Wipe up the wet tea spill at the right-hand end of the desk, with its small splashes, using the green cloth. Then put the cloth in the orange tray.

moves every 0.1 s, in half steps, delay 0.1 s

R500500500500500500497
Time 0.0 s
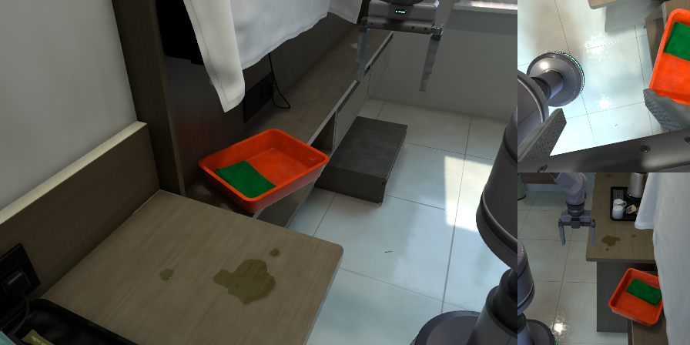C535 R563585439500600500410500543110e625473413

R492508503499506501500
R476520507499518504493
R460534512499530507500
R448546516497538511488
R441552520497544514500
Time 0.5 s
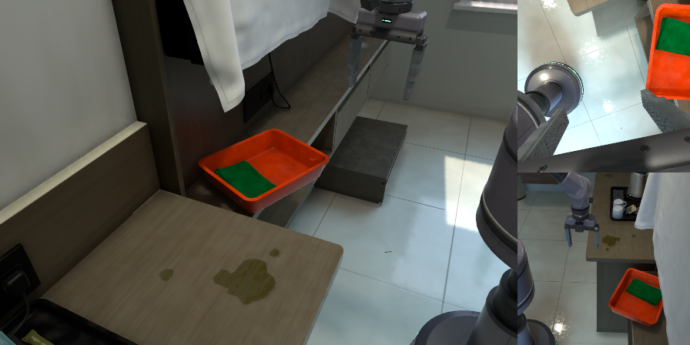C535 R555592441496600499421497561098e617477416

R438552520499546516496
R438552520499546516500
R438552520499546516495
R438552520499546516500
R438552520497546517496
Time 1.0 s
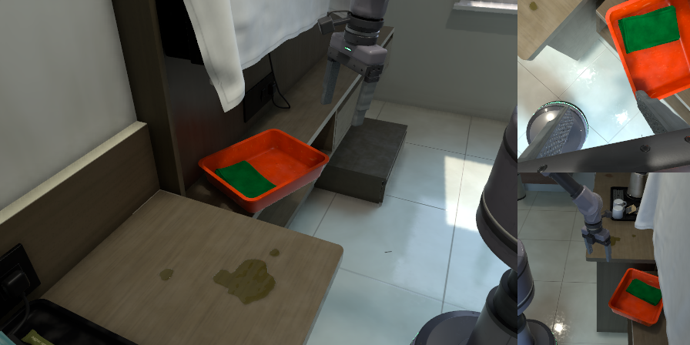C535 R538607447484599502456491589089e604486422

R438550520497546517500
R437550522499546516495
R437552522499546516500
R439552522499546516495
R439552522499546516500
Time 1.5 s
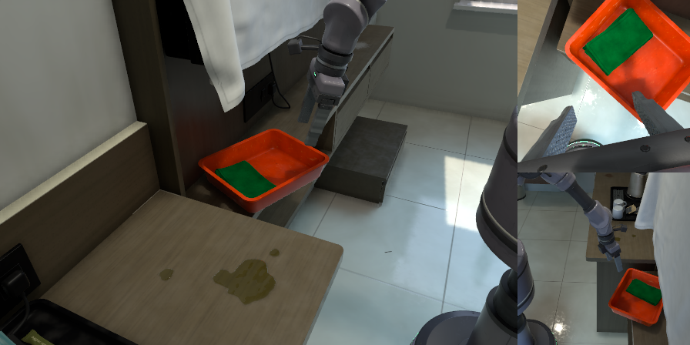C535 R523620452475596508495491599075e594497425

R439552522497546517496
R439552522497546517500
R439550522499546516496
R441548520500544514500
R448544519499540513500
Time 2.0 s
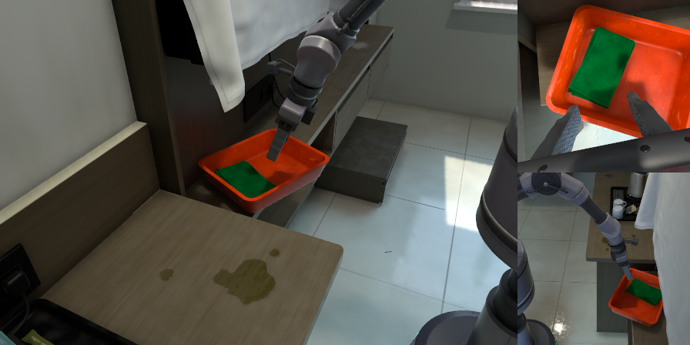C535 R506634458469593518539495592067e582513426

R458536517499532513500
R469526512499524510500
R480514506500514506500
R492506503
hold
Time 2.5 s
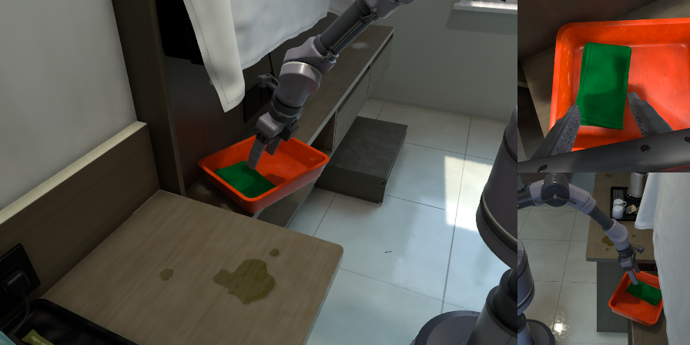C535 R498642461467591524560500580067e576526426

R499500501501500501500
hold
hold
R500502500500500500496
R494516503
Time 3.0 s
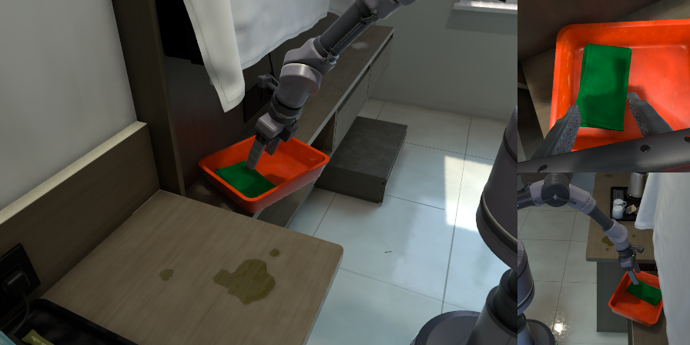C535 R497642461467591525560500580067e576526426

R487532507500500500493
R482544510
R480552511
R479554513500498503500
R479552513500498503495
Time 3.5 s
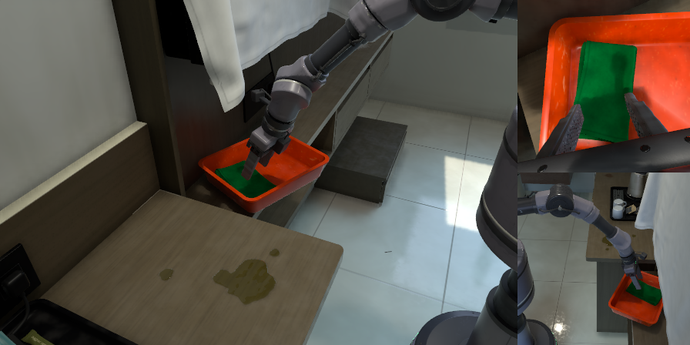C535 R493654464467591524559500580060e573541428

R482544510
R486534506
R492522506
R493512504
R496506501
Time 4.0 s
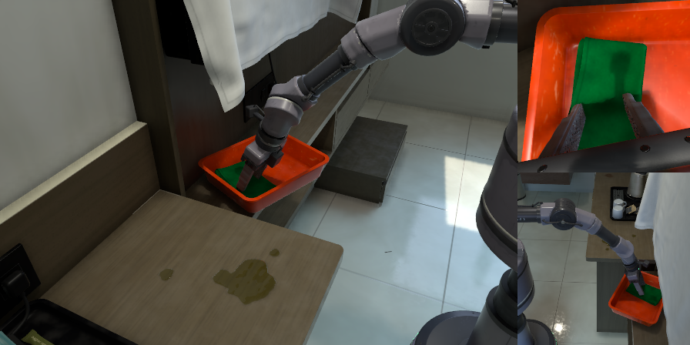C535 R489663466467591524559500581055e572552429

hold
hold
hold
hold
R500502500
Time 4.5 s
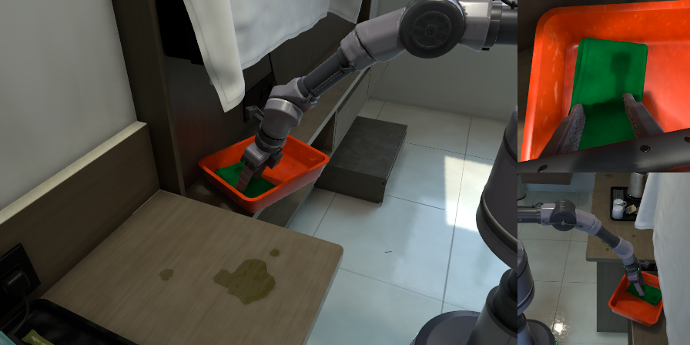C535 R489663466466591524559500581055e572553428

R500504500
hold
R500502500
hold
R500504500500500500490
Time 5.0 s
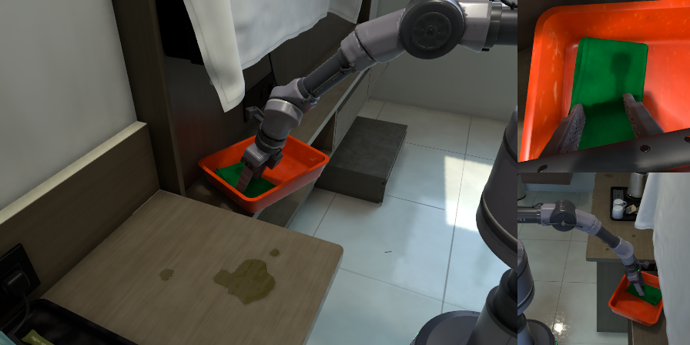C535 R489663466466591524559500581055e572553428

R501504499500500500490
R501502499500500500490
R500502500
R500504500500500500490
R501504501500500500490
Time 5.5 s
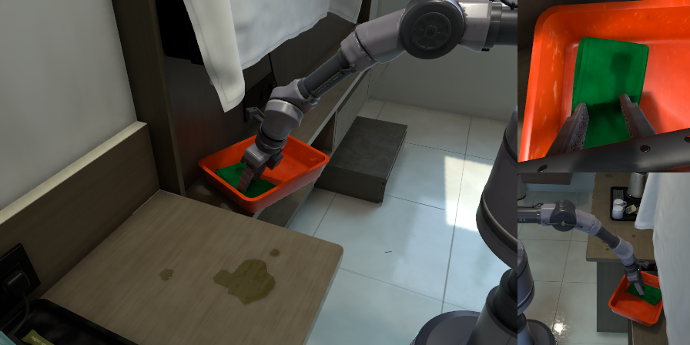C535 R489664466466591524559500581045e572553428

R501504501500500500490
R500504500500500500490
R500504500501500499490
R500506500501500499490
R500506500499500499490
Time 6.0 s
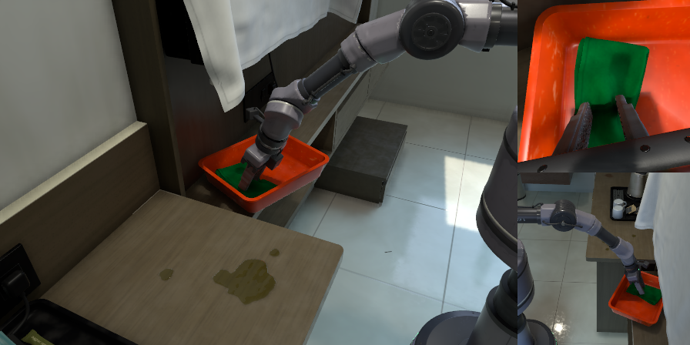C535 R489664466466591525559500581035e572553428

hold
R500504500500500500490
R500504500500500500490
R500504500500500500490
R500504500500500500492
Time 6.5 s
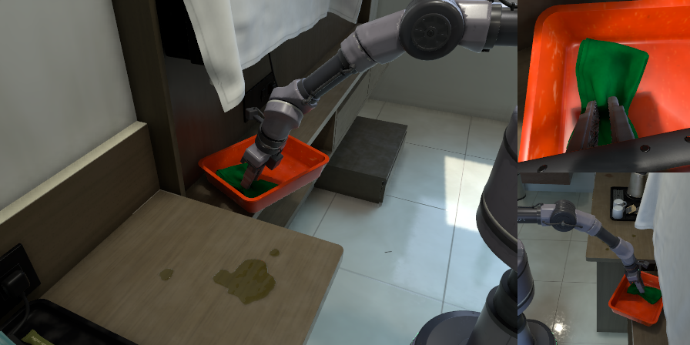C535 R489664466466591524559500581016e572553428

R500504500500500500492
hold
hold
R506488497
R510472493
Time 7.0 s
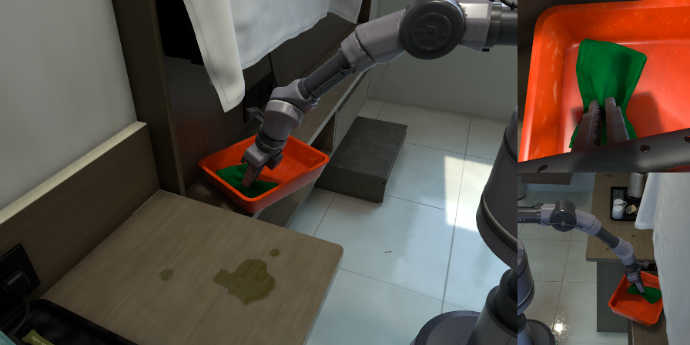C535 R490663466466591524559500581009e572553428

R515452490
R520436486
R524424481
R528418477
R534418471
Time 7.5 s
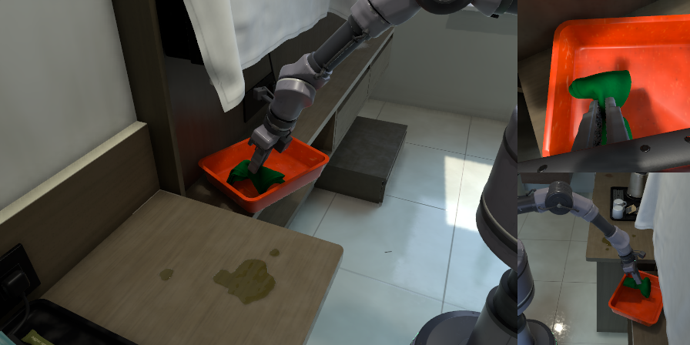C535 R495647462465590525559501581009e574534427

R538422467500498497500
R541428459499488496500
R546436450499476493500
R552440442499470493500
R556444435497468494500
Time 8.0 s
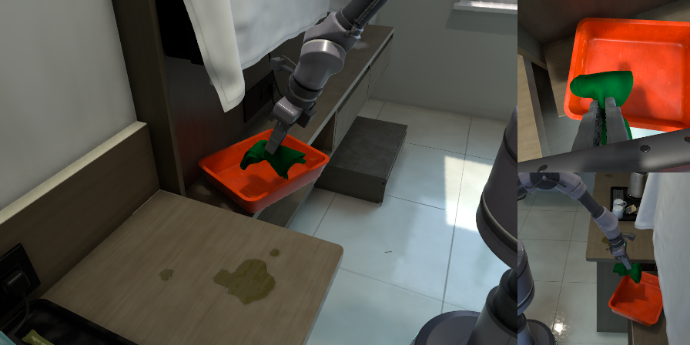C535 R508626449464591519546499589009e585505420

R559446432497470494500
R559446432499470493500
R559446432499470493500
R558446433496470493500
R553450437496472493500
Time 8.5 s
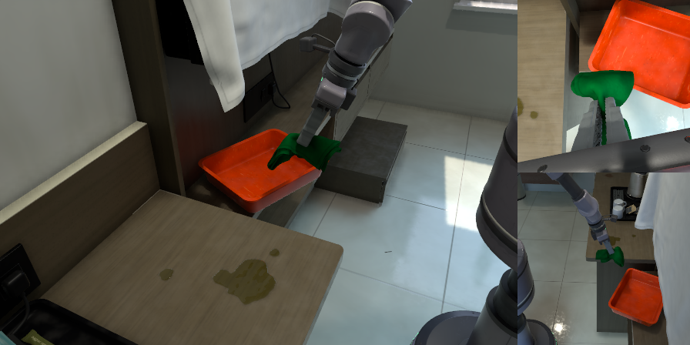C535 R522612432464593509522499598009e597490414

R546456445497474494500
R538466456499480496500
R527476470499486496500
R514486483
hold
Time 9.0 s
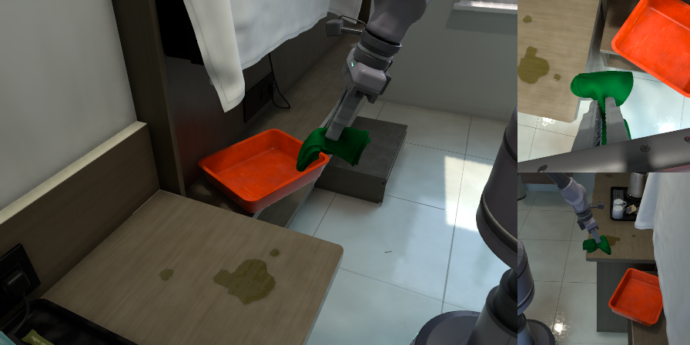C535 R533602421465594502504499600009e609480409

R499500499499498499500
hold
hold
hold
hold
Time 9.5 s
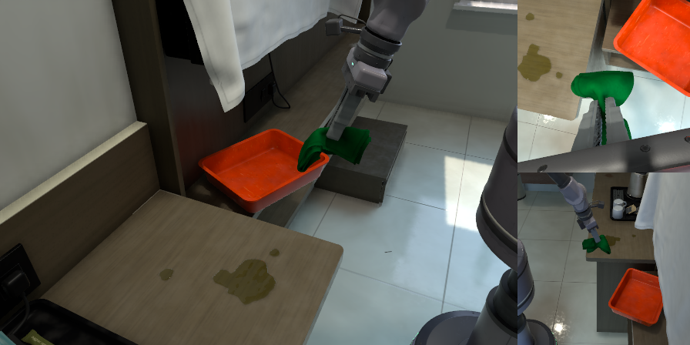C535 R533602420466594501503500600009e610480409

hold
hold
hold
R487516485500498500500
R472536469500494500500
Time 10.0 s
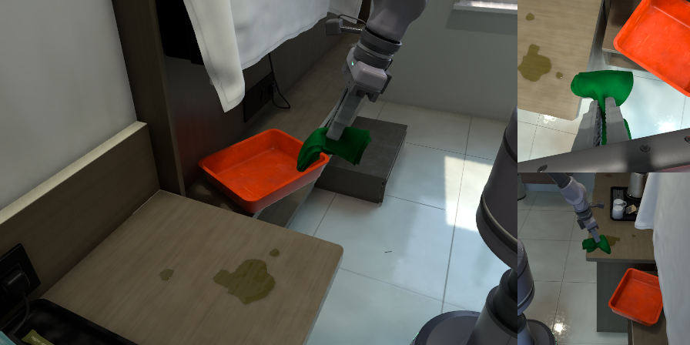C535 R532603419466594501502500600009e608481409

R462554456501492499500
R454562447500490500500
R450566442499488499500
R450568442499488499500
R450568442499488501500
